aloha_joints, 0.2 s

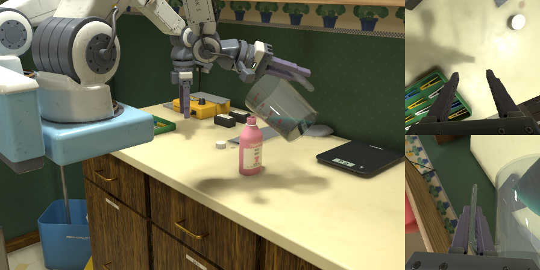R joints -15 39 122 54 -60 -79, 823 -215 1187, 80 -51 -32, 1 54 -84, 10. L joints 8 67 62 0 51 147, 839 260 994, 0 0 -100, -43 -90 0, 53. Torso joints 897. Camera -27 -849 1399, 61 72 -33, 76 -65 -1
[0.133, 1.167, 1.088, 0.000, 0.890, 2.559, 0.66, -0.262, 0.682, 2.136, 0.945, -1.041, -1.371, 0.12, 0.897]

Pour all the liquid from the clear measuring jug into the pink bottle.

[0.133, 1.166, 1.088, 0.000, 0.890, 2.559, 0.66, -0.264, 0.671, 2.130, 0.946, -1.026, -1.412, 0.00, 0.897]
